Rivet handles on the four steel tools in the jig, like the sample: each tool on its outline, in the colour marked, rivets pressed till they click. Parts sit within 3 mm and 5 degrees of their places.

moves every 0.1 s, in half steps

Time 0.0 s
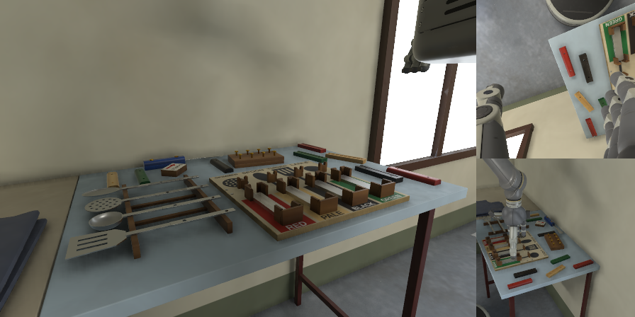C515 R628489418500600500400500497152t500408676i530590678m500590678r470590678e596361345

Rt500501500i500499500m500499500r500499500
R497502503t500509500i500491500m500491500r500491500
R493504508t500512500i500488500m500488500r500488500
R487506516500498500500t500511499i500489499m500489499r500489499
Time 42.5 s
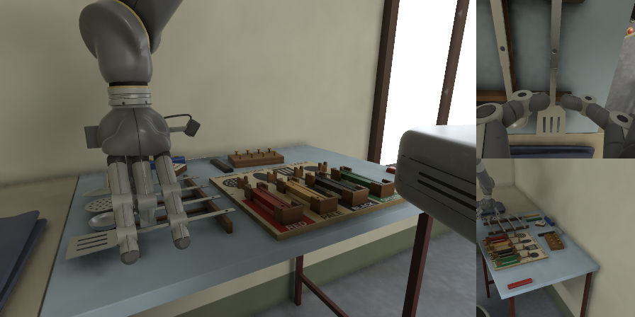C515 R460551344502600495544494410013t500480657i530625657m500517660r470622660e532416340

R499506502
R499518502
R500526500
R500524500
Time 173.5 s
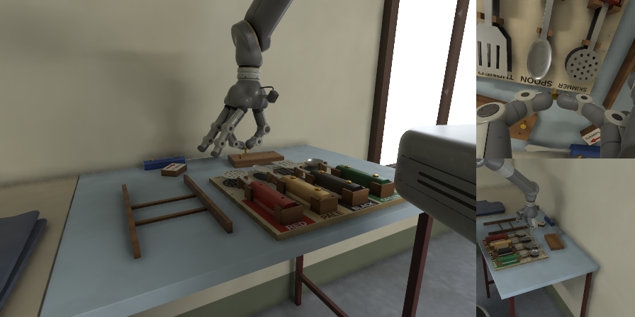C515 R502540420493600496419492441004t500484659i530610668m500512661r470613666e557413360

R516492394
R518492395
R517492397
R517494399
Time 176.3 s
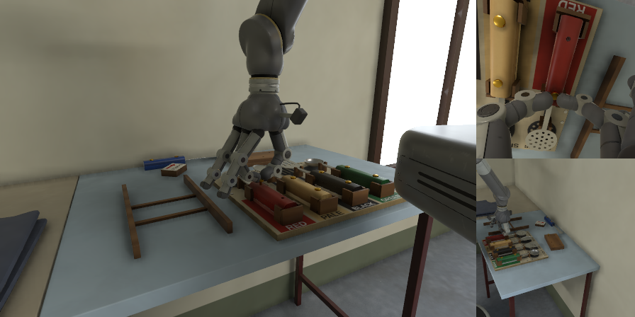C515 R509548380495600496419494441004t500484659i530610668m500512661r470611668e560402342

R500492500t500496500m500504500
R499478508t500495500i500507496m500507500r500507495
R497464525t500497499i500510493m500505499r500509493
R492472557i500511492r500509493
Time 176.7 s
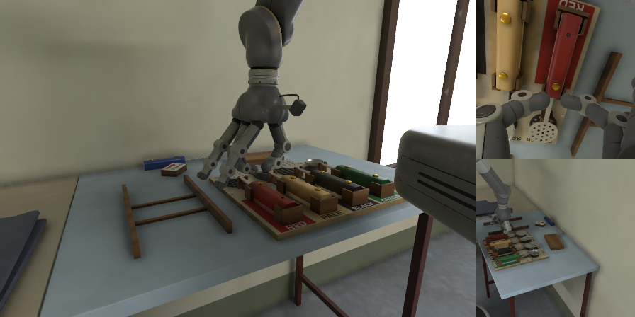C515 R508543382495600496419494441015t500479659i530616664m500517661r470618663e561401341

R489490588i500508494r500506495
R486502604i500505496r500504497
R486506606499500502500i500502498
R486506604
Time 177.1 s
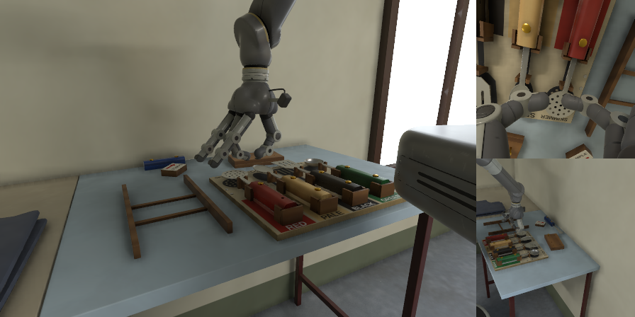C515 R505542404495600495419493441016t500479658i530623658m500518660r470623658e559407353

R486506604i500502498r500502498e481542553
R485506604i500504496e479546552
R485506602i500504496e485552554
R486506604501500503500e487556555
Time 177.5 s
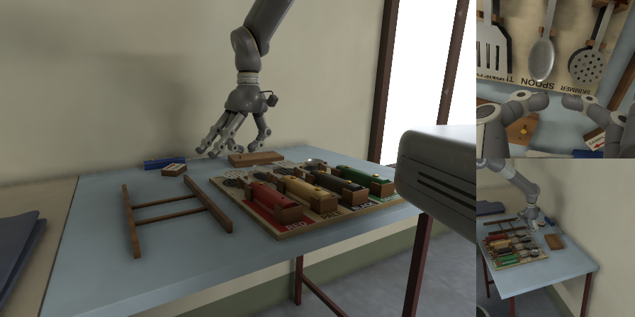C515 R502543427495600495419493441016t500479658i530622659m500518660r470623659e555418365

R486508604i500504496
R485510602i500503497
R488514596
R491520572
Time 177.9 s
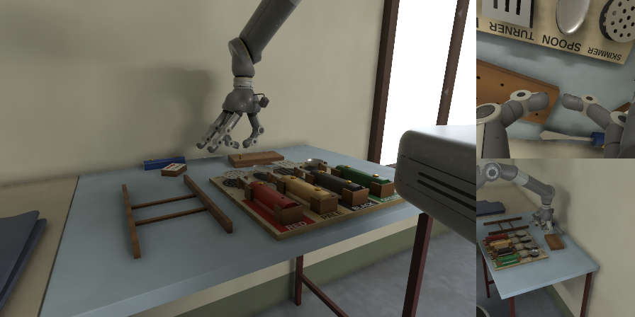C515 R499546449494600495419492441016t500479658i530621660m500518660r470623659e551434378

R495524545
R496514520i500503497
hold
hold
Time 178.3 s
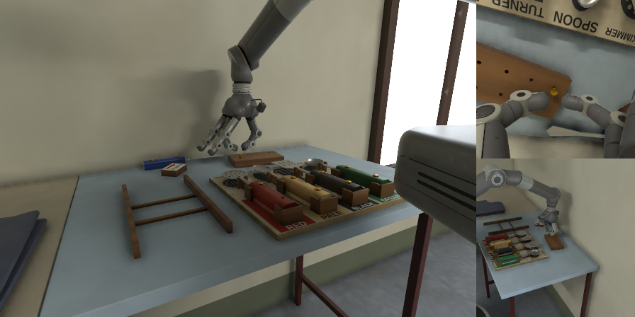C515 R498549456494600495419492441016t500479658i530620661m500518660r470623659e550441382

Ri500503497
R500502500
R500512500i500503497
R501522498i500503497
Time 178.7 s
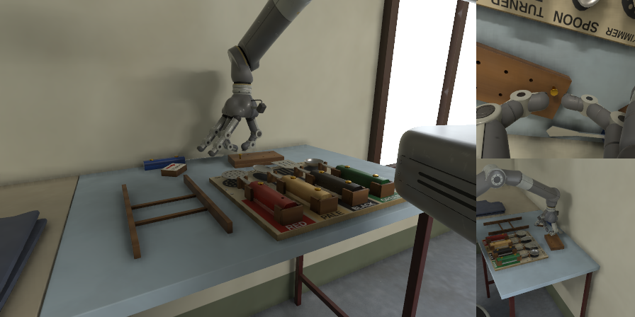C515 R498550455494600496419492441016t500479658i530619662m500518660r470623659e550441382

R501518498i500503497
R500508500i500503497
R500502500i500503497
Ri500504496
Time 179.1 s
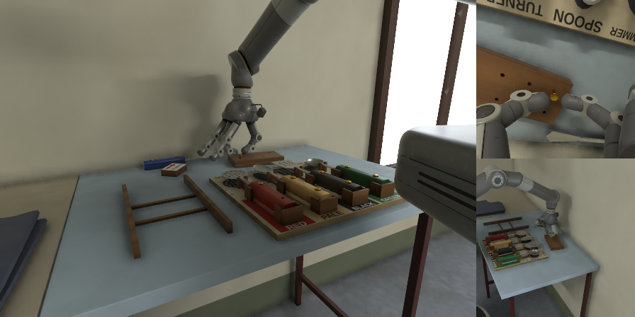C515 R498553455494600496419492441016t500479658i530616664m500518660r470623659e550442382

Rt500504500i500509492m500496500r500502498
Rt500505500i500509492m500495500
hold
Rt500504500m500495500
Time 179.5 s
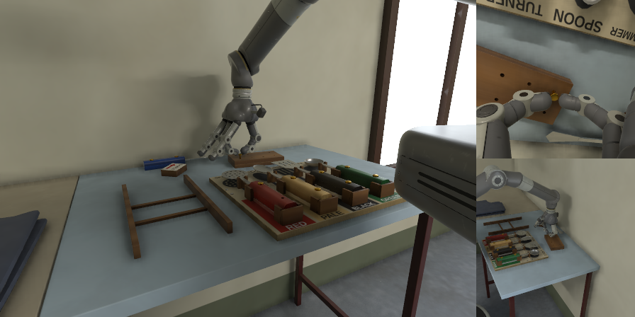C515 R498553455494600496419492441008t500483658i530620662m500514660r470622659e550442382

Rt500503500m500495500
Rt500503500m500495500
Rt500500499m500498499
Ri500502498m500497498r500499500
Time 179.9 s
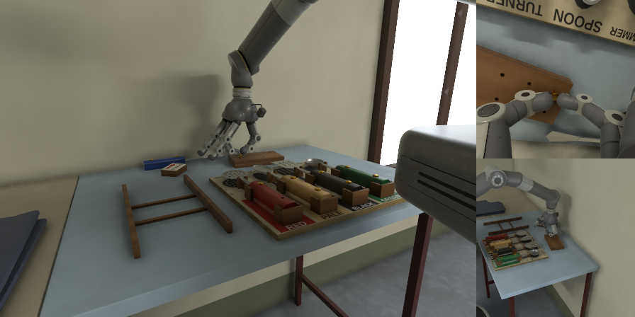C515 R498552455494600496419492441004t500484658i530620661m500512661r470622659e550442382

R500500500i500499500r500498502
R500490500t500503499i500499501m500496498r500497502
R500480500r500499501
R501466496i500502499
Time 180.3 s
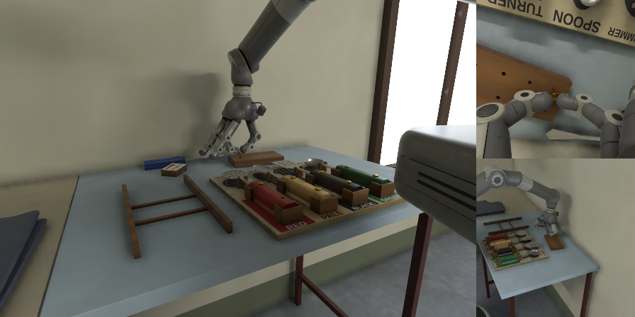C515 R498551455494600496419492441005t500484658i530617664m500511660r470616665e550441382

R504458484
R510464452
R517476419i500498501
R520482400
